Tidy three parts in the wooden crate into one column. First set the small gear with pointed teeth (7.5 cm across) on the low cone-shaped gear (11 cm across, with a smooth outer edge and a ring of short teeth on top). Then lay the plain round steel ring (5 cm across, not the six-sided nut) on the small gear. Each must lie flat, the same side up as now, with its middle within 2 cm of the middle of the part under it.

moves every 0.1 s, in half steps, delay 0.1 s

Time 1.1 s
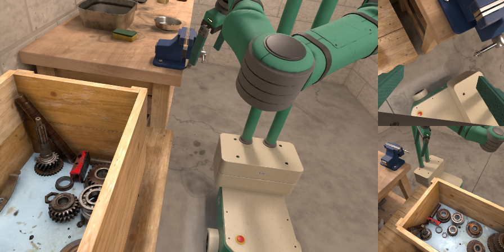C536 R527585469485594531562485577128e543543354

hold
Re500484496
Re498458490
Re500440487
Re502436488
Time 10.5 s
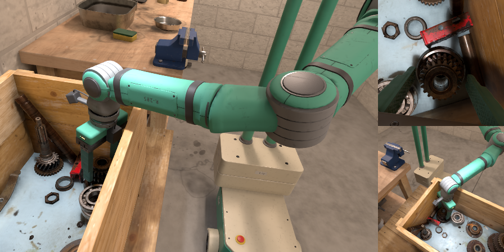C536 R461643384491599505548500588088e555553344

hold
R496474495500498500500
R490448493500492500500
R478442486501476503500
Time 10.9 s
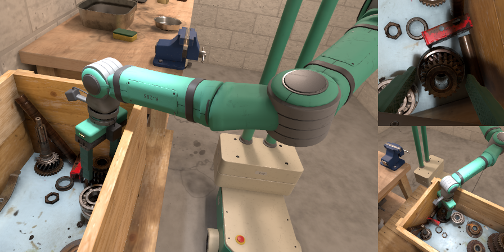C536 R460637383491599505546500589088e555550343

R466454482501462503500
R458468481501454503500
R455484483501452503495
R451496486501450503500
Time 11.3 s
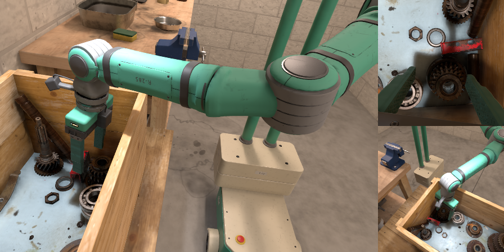C536 R451630379488599502515500599087e551547346

R451502490499450502489
R454510494499452502500
R454518497498452504491
R457528500498452504500
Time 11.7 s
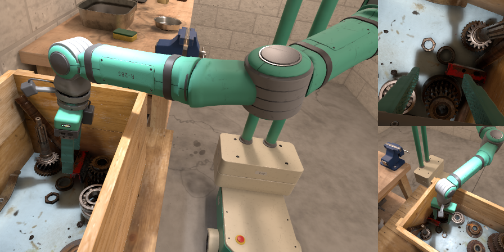C536 R441632378487599497478500597067e543547355

R463534506498454504495
R473538509498460504500
R485536508498470504500
R493522505499484502500
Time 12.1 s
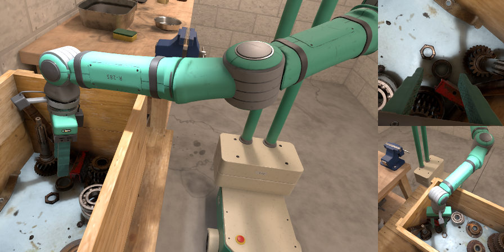C536 R435640379487599492450500587062e537551365

hold
hold
hold
R503522499
R504546500
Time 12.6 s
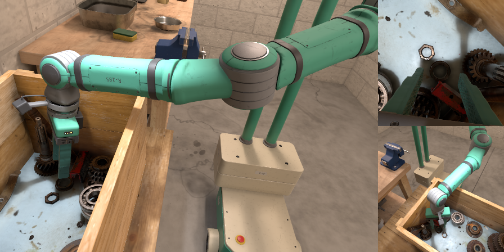C536 R434641379487599492448500585062e537552366

R503558499
R500554500
R500544500
R498532499
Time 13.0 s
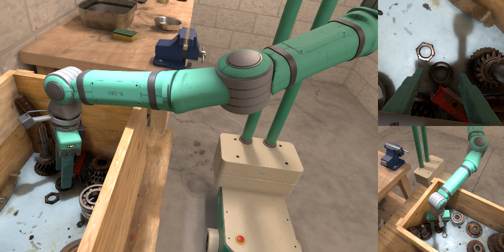C536 R435653379487599492448500586062e537558371

R497522501
R497516501
hold
R501502498
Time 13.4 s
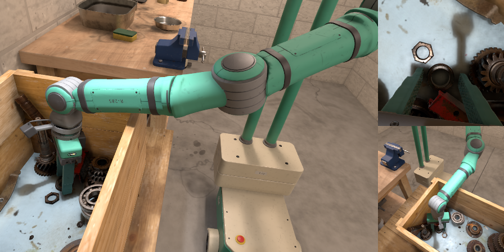C536 R435658379487599492448500585062e536560373

R500500500500500500463
R500500500
hold
hold
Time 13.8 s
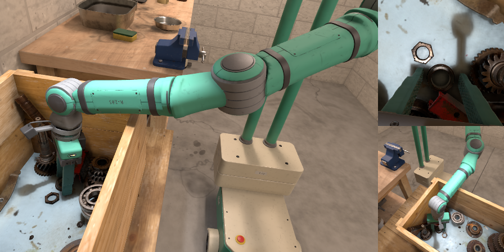C536 R435658379487599492448500585062e536560373

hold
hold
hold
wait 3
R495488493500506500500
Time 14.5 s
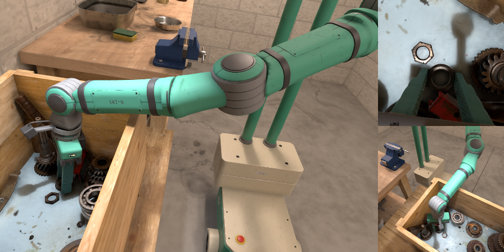C536 R435658379487599492448500585047e536560373

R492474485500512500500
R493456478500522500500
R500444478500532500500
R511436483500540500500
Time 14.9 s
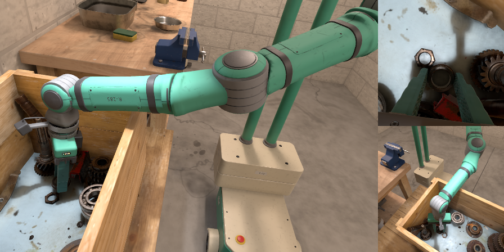C536 R433651376486599494459500591048e537555368

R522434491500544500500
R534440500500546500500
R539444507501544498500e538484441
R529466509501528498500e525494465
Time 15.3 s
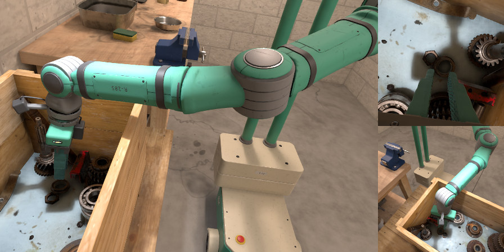C536 R439637375484599498492501600025e545550354

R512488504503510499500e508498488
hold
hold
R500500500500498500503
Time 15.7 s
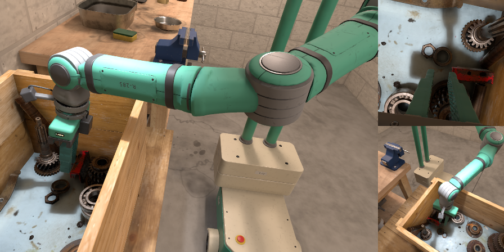C536 R441634375484599500500500600025e546550352

R496500500500490500500
R493502501500478500506
R488502501500466500500
R488504498500456500506
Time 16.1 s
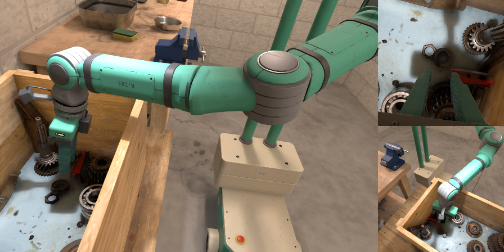C536 R440635376484599498489500599034e544550355

R488504501503452499500
R488506501503452499506
R489506499500450500500
R490506502500450500505
